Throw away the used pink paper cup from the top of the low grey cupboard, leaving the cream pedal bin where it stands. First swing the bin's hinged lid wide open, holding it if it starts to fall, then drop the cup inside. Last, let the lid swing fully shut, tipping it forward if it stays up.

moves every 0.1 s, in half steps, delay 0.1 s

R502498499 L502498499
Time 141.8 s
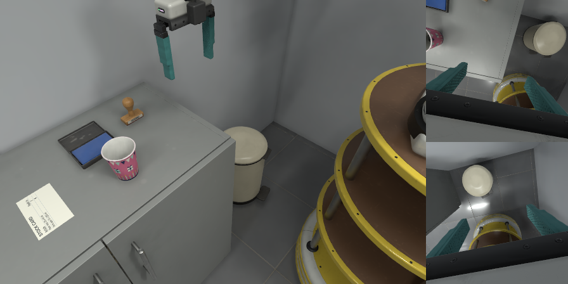C545 R571570502500600500570500572110e639479450 L488584395500600500570500572110e562481361

R499514498 L492498490500496500500
R495538493501498502500 L478498476500488500500
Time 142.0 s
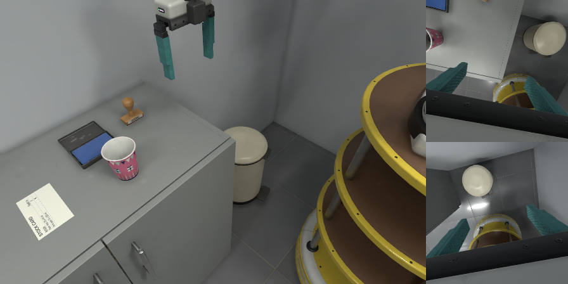C545 R571570502500600500570500572110e639479450 L487584395500600500570500572110e562481361

R490564491501498504500 L459500460500480500500
R487584488501498504500 L444500446498474501500
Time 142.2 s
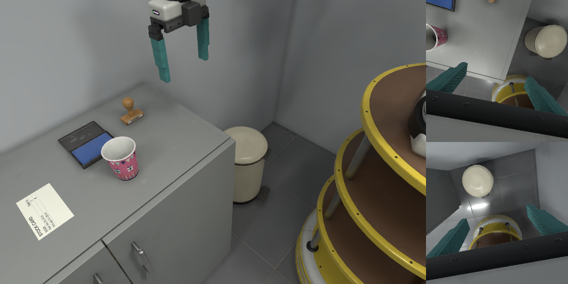C545 R570576502499600500569500572110e638480450 L484584392500600500565500576110e560482361

R486596486503496503500 L435502439499470503500
R486600484504496505500 L435504435501468502477
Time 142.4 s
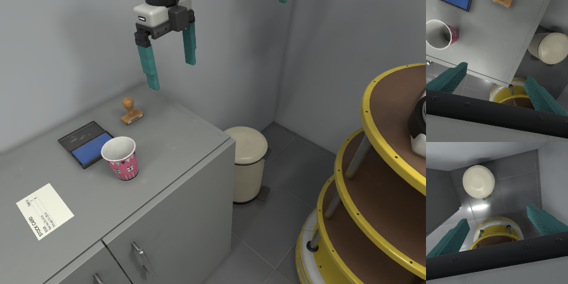C545 R568586500499600501568501573110e635482451 L477585385500600499557501582110e557485360

R489600483503496507500 L435508435501468502500
R491600482501496508500 L436512436500468500500
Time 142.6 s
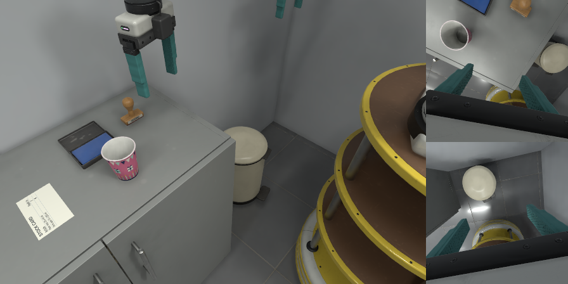C545 R566597498497600502567501574110e632484453 L470585378500600500546501589087e553488359

R493600481500496506500 L436520438500468500500
R495600481502498506500 L438530438501468502500
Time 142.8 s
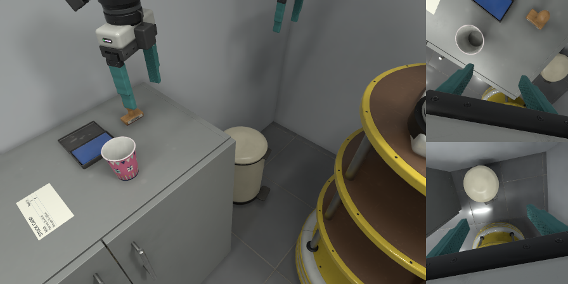C545 R565609497494600502566502575110e630487455 L462587371500600500535500594087e548494358

R497598480503498507500 L443542444501468502500
R501598478501496508500 L450550452501468502500
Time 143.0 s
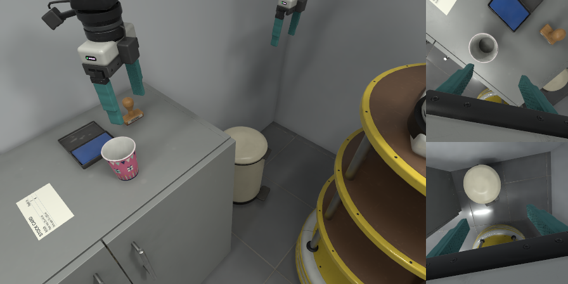C545 R564620494492600503565503576110e626491457 L455591364500600500523500597087e542500356

R502598478501496508500 L463548465500474500500
R502598478502496510500 L476540477500482500500
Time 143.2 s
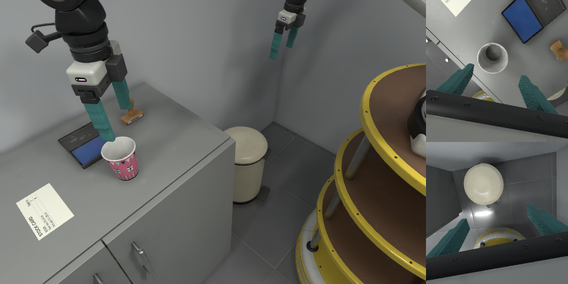C545 R564631492489599503564505577110e622496459 L450597359501600500511500599087e537507355

R506598476502496510500 L487524488499490503500
R508598476502498510500 L498508494
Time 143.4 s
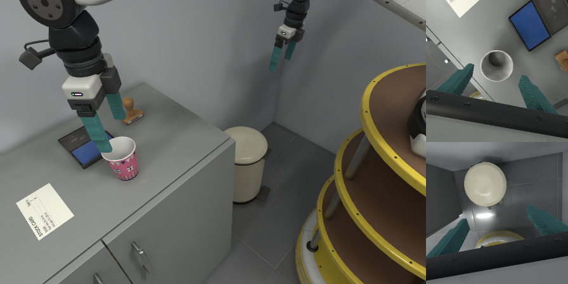C545 R564642489486599503563507578110e619501462 L448601357501600500505500600087e534513354

R509598473500498511500
R510596471500496511500 L504496499500500500500
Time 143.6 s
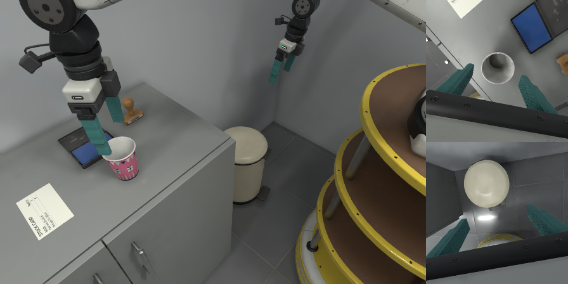C545 R565653487483598503562508578110e616507464 L447602357500600500505500600087e533513354

R510596471500496513500
R512596470500498513500 L503498501
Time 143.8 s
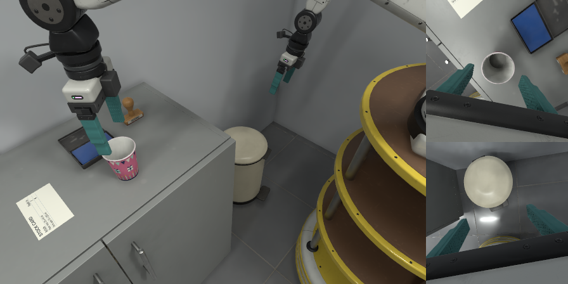C545 R566664483479598503560511579110e613514468 L447602357500600500504500600087e534513354

R514596469500498513500 L503498501
R514594469500496513500
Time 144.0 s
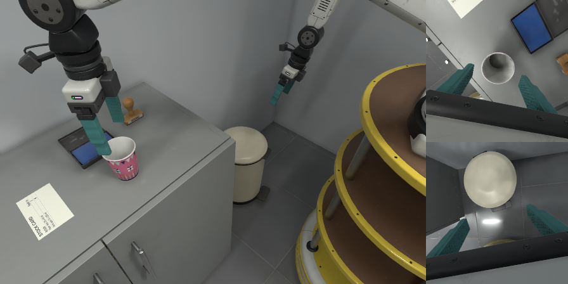C545 R567675480474597502559514580110e611523471 L447602357500600500505500600087e533514354

R513594467500496513500
R513594467499498515500
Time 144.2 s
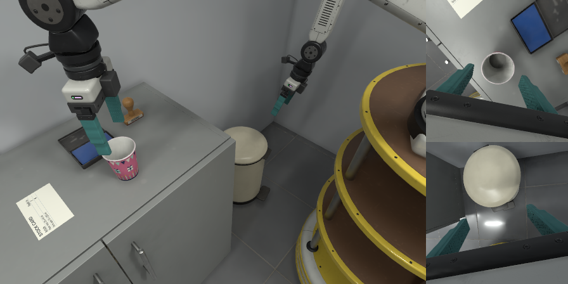C545 R568686477470595502557516580110e610532474 L447602357500600500505500600087e533514354

R513594465499498515500
R511594466499498515500
